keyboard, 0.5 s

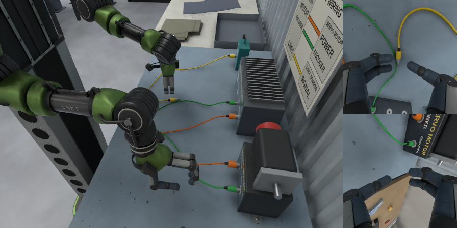R 18 508 254, 67 71 -22, 74 -66 11, 33, tips 0 -25 130, 12 25 131, -12 25 130. L -29 575 719, 1 100 0, -3 0 100, 27, tips 0 22 129, 12 -21 131, -12 -22 131. Base. Camera 645, -3 71 70, 100 4 0

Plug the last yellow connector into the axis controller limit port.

L> d3 f28 s4 k6
